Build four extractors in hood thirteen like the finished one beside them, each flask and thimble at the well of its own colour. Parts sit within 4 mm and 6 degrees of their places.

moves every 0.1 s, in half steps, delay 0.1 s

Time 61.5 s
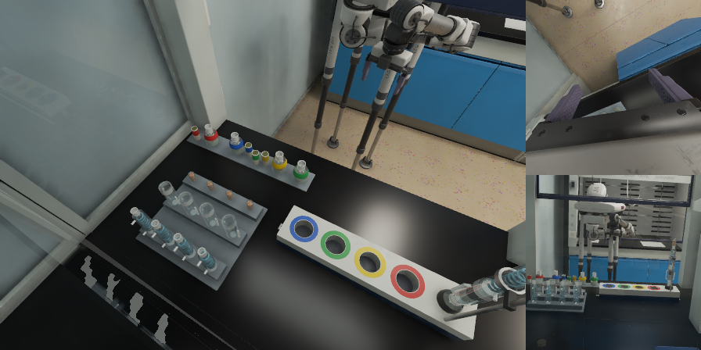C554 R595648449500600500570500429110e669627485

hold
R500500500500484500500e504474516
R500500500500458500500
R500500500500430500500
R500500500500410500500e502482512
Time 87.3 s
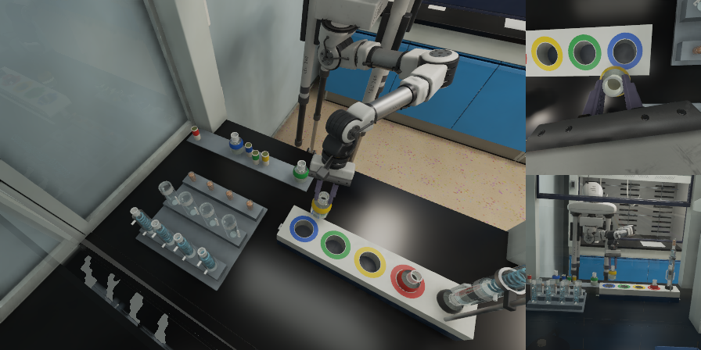C554 R540670346489594468405500532028e617615420

R570500414500490500500
R572502416500492500500
R572506418498492498500
R570508422498492498500
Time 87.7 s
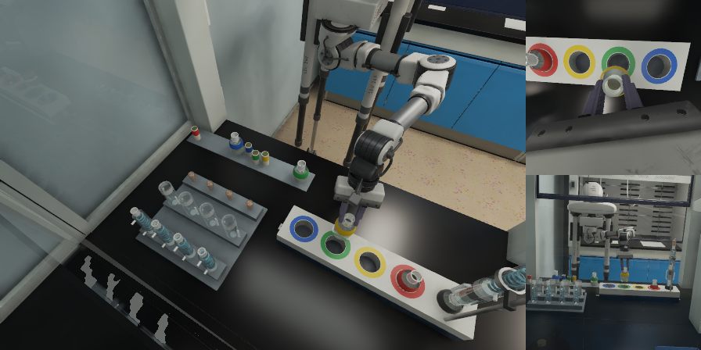C554 R554671328491594468404500527028e615618417

R562508432
R552510443
R537512459498498500500
R521512475
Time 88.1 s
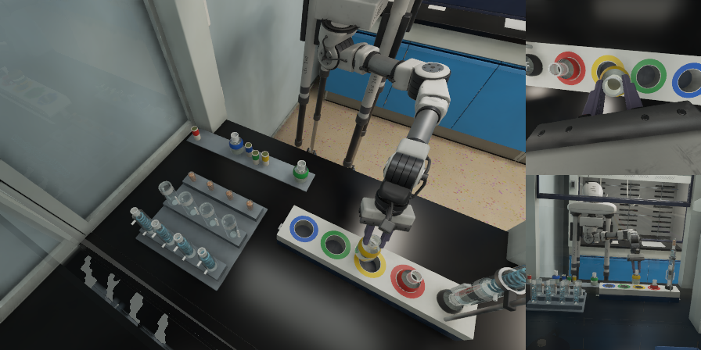C554 R566673315492594468403500524028e612622414

R508508488
R502502496500500500500
hold
hold
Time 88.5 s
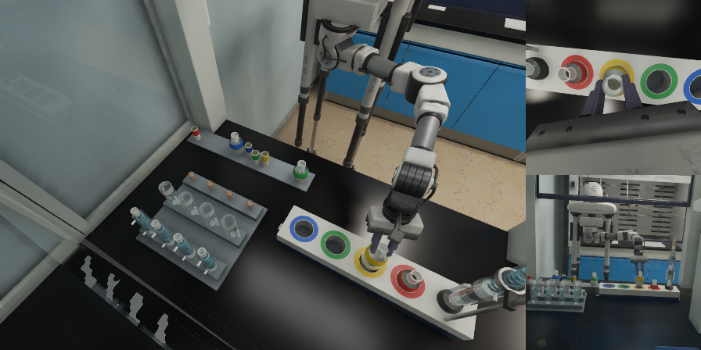C554 R568674312493594467403500523028e611622413

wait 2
R500510500
R500524500
R500536500
R500542500500500502500
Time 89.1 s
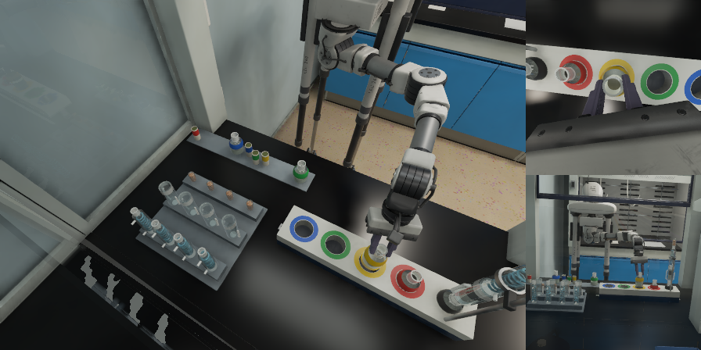C554 R568679312493594467403500523028e611624413

R500542500
R500540500
R500530500
R500520500
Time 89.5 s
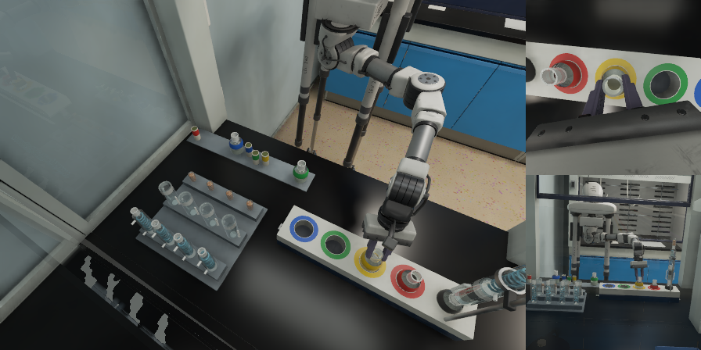C554 R568686312492594467403500523028e612628413

R500510500
hold
hold
R500500500500500500524
hold
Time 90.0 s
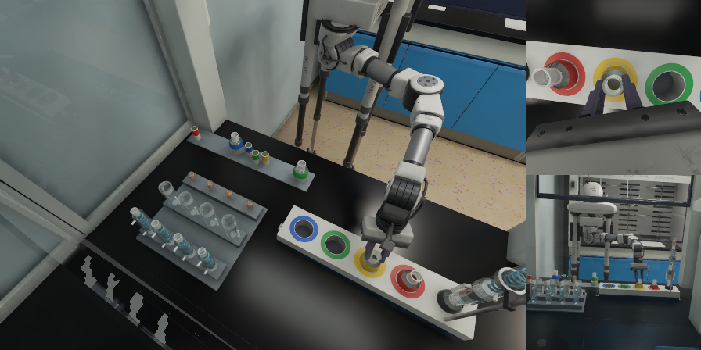C554 R568688312492594467403500523028e612629413

hold
hold
hold
hold
